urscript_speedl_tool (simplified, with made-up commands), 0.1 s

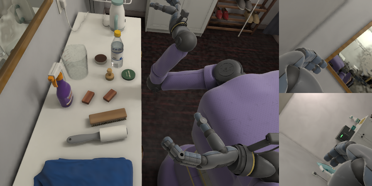R 114 331 691, -82 -16 54, 55 0 83, 83, tips 17 -11 104, 26 92 107, 7 92 107. L 137 354 171, -65 -2 76, 76 -3 65, 83, tips 17 11 104, 26 -92 107, 7 -92 107. Camera 735, 9 80 60, 99 -11 0

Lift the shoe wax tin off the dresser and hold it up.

right: speedl(in_tool([0.004, -0.006, 0.006, 0.00, 0.00, 0.00]), a=5)
right: rq_move(0)
right: set_thumb([0.000, 0.000, 0.000])
right: set_index([0.000, 0.000, 0.000])
right: set_middle([0.000, 0.000, 0.000])
left: speedl(in_tool([-0.002, 0.003, 0.004, 0.00, 0.00, 0.00]), a=5)
left: rq_move(0)
left: set_thumb([0.000, 0.000, 0.000])
left: set_index([0.000, 0.000, 0.000])
left: set_middle([0.000, 0.000, 0.000])
